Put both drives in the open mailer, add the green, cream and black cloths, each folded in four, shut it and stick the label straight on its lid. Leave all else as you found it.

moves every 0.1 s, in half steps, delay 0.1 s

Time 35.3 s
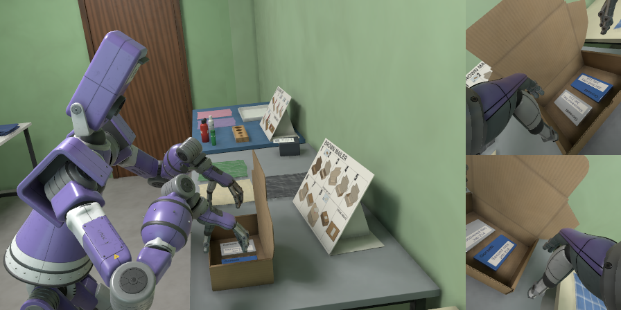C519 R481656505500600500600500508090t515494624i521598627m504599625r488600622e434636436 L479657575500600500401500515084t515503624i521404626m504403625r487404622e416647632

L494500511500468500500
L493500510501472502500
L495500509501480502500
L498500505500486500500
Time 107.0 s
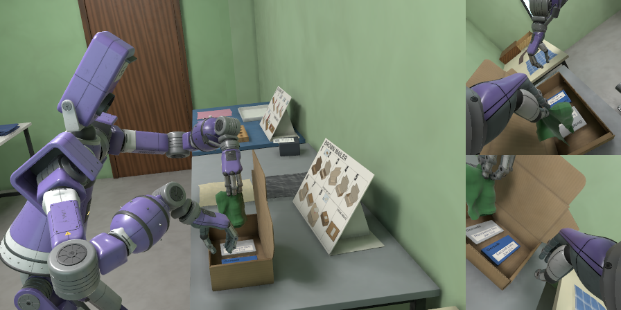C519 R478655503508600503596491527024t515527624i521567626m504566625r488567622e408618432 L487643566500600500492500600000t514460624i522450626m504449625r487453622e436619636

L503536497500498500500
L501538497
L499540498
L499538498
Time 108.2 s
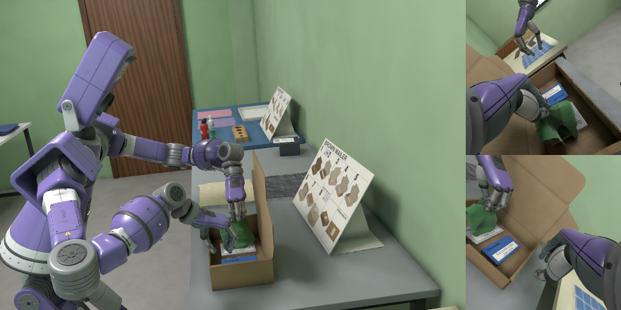C519 R478655503508600503596491527024t515527624i521567626m504566625r488567622e408618432 L488664560500600500492500600000t514460624i522450626m504449625r487453622e434629632

L504526474
L501526473
L502526475
L501526473
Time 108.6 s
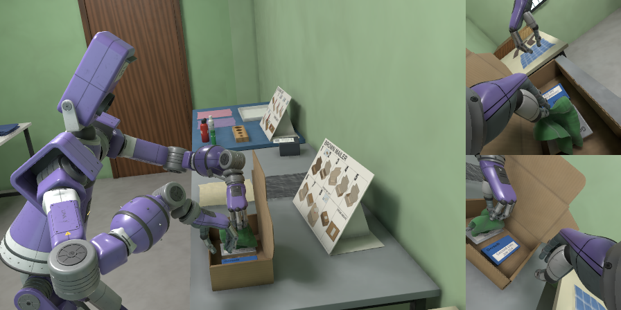C519 R478655503508600503596491527024t515527624i521567626m504566625r488567622e408618432 L488669555500600500492500600000t514460624i522450626m504449625r487453622e435631628

L503524472
L502524471
L503524472
L502524471
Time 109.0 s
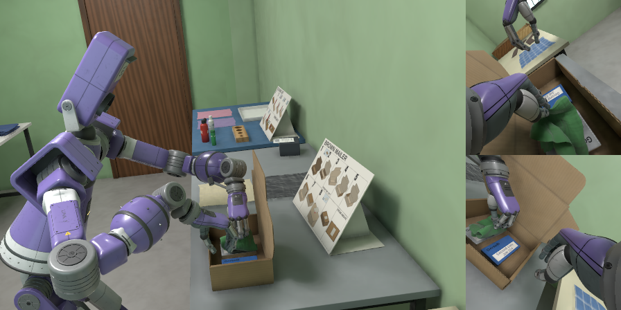C519 R478655503508600503596491527024t515527624i521567626m504566625r488567622e408618432 L489675548500600500492500600000t514460624i522450626m504449625r487453622e436634622

L502524471
L502524471e507502477
L503524472
L504520470
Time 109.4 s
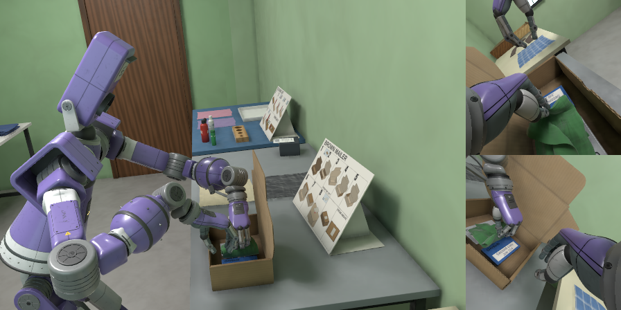C519 R478655503508600503596491527024t515527624i521567626m504566625r488567622e408618432 L489680542500600500492500600000t514460624i522450626m504449625r487453622e437635617

L502522471
L502522471
L501520473
L502516475
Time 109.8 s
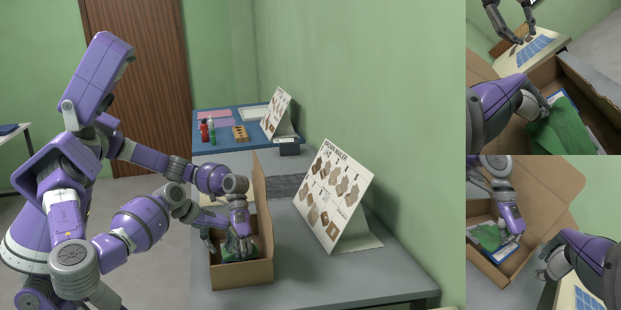C519 R478655503508600503596491527024t515527624i521567626m504566625r488567622e408618432 L490684537500600500492500600000t514460624i522450626m504449625r487453622e437636613

L503512481
L501508487
L501504493
hold
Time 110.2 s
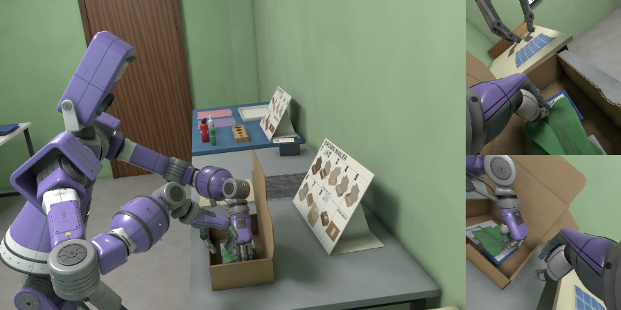C519 R478655503508600503596491527024t515527624i521567626m504566625r488567622e408618432 L490686533500600500492500600000t514460624i522450626m504449625r487453622e438636608

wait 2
Lt504474488i497516493m500507496r500498500
L500500500t503489495i499503498m500498498r500493500
L499498498t501507500i499489500m500489500r499483500
Lt500514501i498484501m500484501r500485500
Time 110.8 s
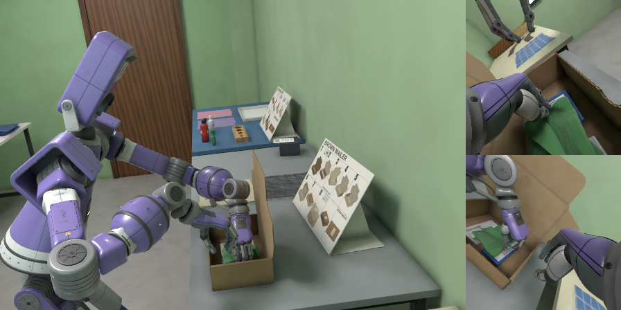C519 R478655503508600503596491527024t515527624i521567626m504566625r488567622e408618432 L490686533500600500492500600000t514459623i523448626m504447625r487449622e438636608

L501498497t501518501i499483500m500485500r501491500
L501498497t500512501i499490499m500492500r501493500
L501498497t500504500i499497499r500495500
L501498497
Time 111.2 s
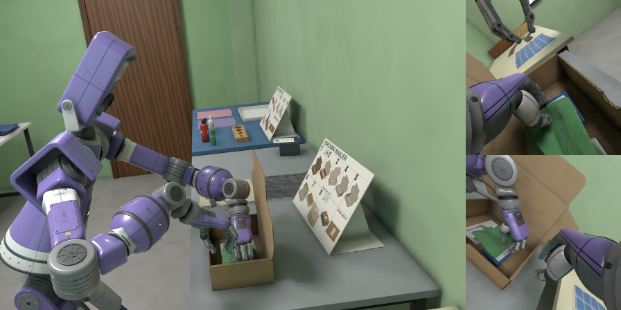C519 R478655503508600503596491527024t515527624i521567626m504566625r488567622e408618432 L490686533500600500492500600028t515475624i521432625m504432625r488435622e438636608

Lt500499500m500501500
hold
hold
L498492501
L498484501
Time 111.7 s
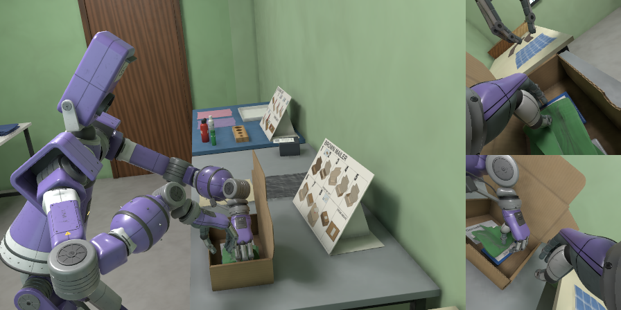C519 R478655503508600503596491527024t515527624i521567626m504566625r488567622e408618432 L490685532500600500492500600026t515474624i521432625m504433625r487432622e438636608

L500474500
L502466499
L500458500
L501456502
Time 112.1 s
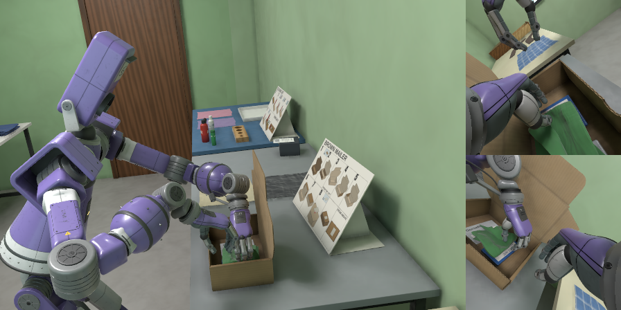C519 R478655503508600503596491527024t515527624i521567626m504566625r488567622e408618432 L490679532500600500492500600026t515474624i521432625m504433625r487432622e439635609

L499456507
L498458516
L498460525
L497462532
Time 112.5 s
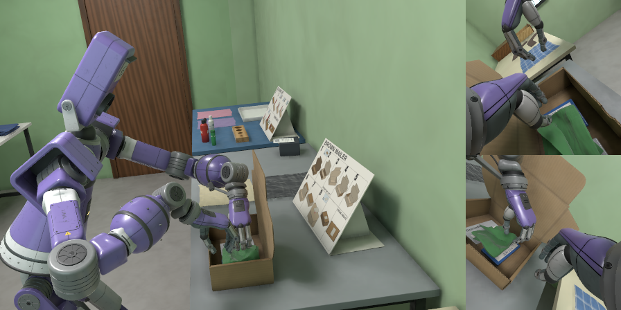C519 R478655503508600503596491527024t515527624i521567626m504566625r488567622e408618432 L490671535500600500491500600026t515474624i521432625m504433625r487432622e440631611

L496466535
L498470534
L499478527
L498486521
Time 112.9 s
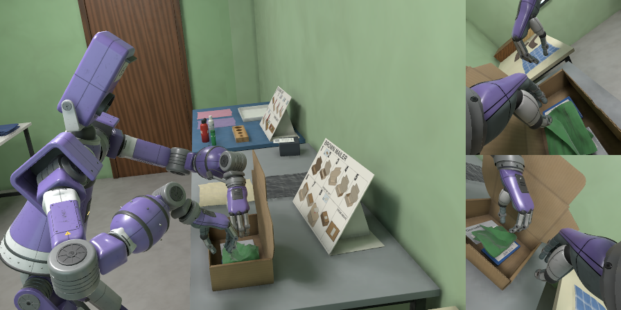C519 R478655503508600503596491527024t515527624i521567626m504566625r488567622e408618432 L489664541500600500491500600026t515474624i521432625m504433625r487432622e440629617

L499494512
hold
hold
L499502503497500499500
L500506509496500500500
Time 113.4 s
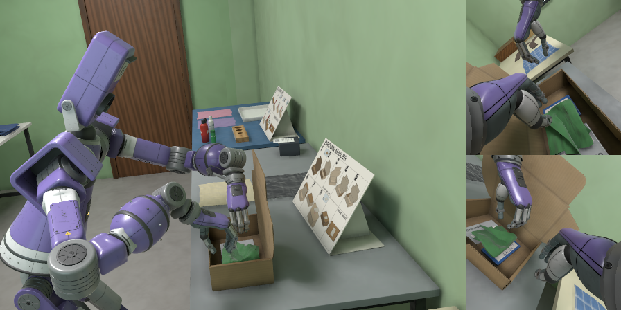C519 R478655503508600503596491527024t515527624i521567626m504566625r488567622e408618432 L489663543500600500492500600026t515474624i521432625m504433625r487432622e440629619

L499510518491498500500
L501512522486496498500e481514531
L498516525483496497500
L500518529481496497500
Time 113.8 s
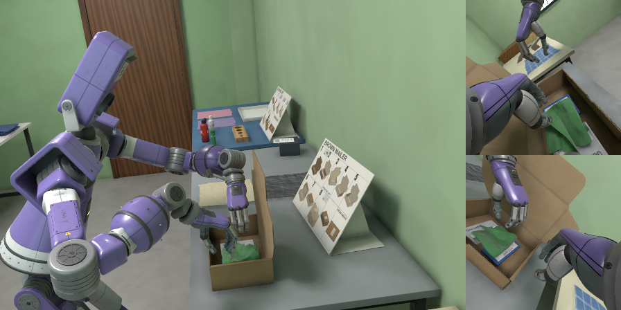C519 R478655503508600503596491527024t515527624i521567626m504566625r488567622e408618432 L489664546501600494490506599026t515474624i521432625m504433625r487432622e437631623

L499520531481496497500
L499518531479496498500
L498518529481498497500
L499520531481496497500
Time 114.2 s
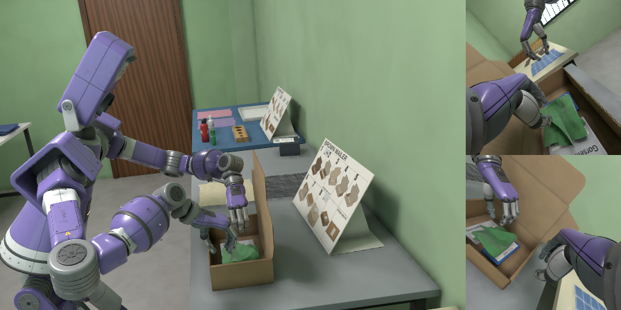C519 R478655503508600503596491527024t515527624i521567626m504566625r488567622e408618432 L489668552503598479487522597026t515474624i521432625m504433625r487432622e429637631

L501520530481496497500
L501518530481496497500
L499518527481498497500
L499514522484498498500
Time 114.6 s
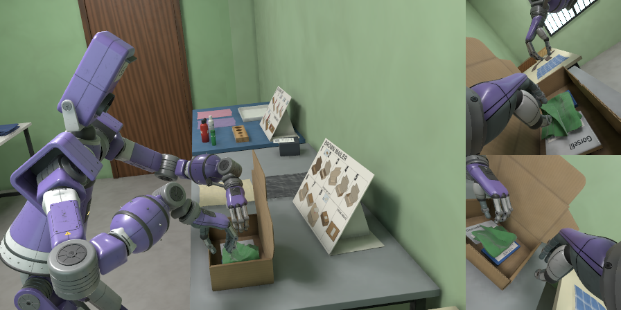C519 R478655503508600503596491527024t515527624i521567626m504566625r488567622e408618432 L489672558506594466486535593026t515474624i521432625m504433625r487432622e422642635

L499512518488498499500
L499508513493498499500
L499506507496498500500
hold
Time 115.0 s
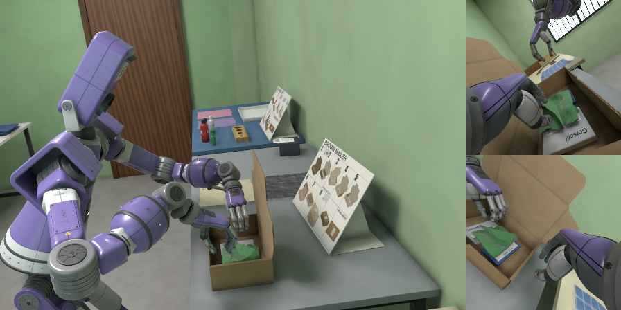C519 R478655503508600503596491527024t515527624i521567626m504566625r488567622e408618432 L489674561507591459485542590026t515474624i521432625m504433625r487432622e420644636

hold
L500498500503496501500t500498500i500502500m500502500r500502500
L499496498503490503500t500496500m500501500
L497496499503484503500t500498500m500501500
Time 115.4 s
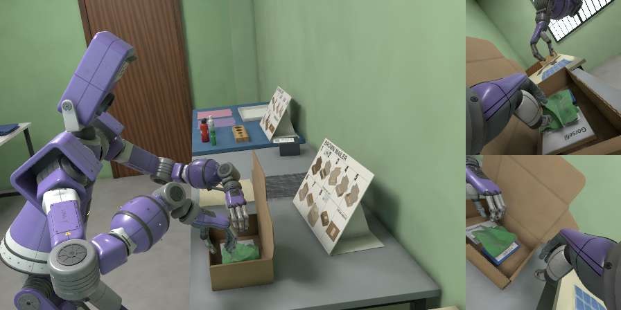C519 R478655503508600503596491527024t515527624i521567626m504566625r488567622e408618432 L489674561507591459484542589026t515474624i521433625m504433625r487432622e419644636

L496498500506478504500t500496500i500502500m500501500
L496498500509472505500t500501500i500501500
L495498498510468507500t500501500
L495496498510468507500
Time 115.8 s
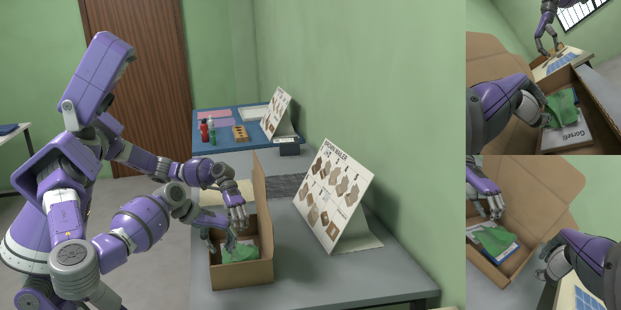C519 R478655503508600503596491527024t515527624i521567626m504566625r488567622e408618432 L488673561511593465466536587021t515471624i521435625m504435625r487434622e416644640

L495496498510468507500
L496496500510466507500
L495498498510466507500
L495500498510468507500e498504496
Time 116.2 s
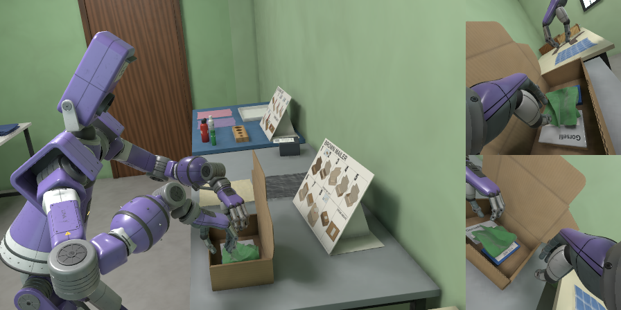C519 R478655503508600503596491527024t515527624i521567626m504566625r488567622e408618432 L487673561514596474448529580022t515472624i521435625m504435625r487434622e414644642

L497500497510468507500
L498498501510466507500
L497498499510466507500
L499498498510466507500
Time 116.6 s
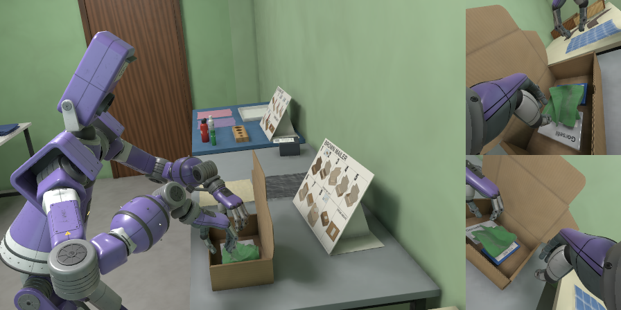C519 R478655503508600503596491527024t515527624i521567626m504566625r488567622e408618432 L486673562514598485427521565022t515472624i521435625m504435625r487434622e414646639

L499500498510466507500
L499500498508466507500
L497500499505466506500
L498502501503466507500
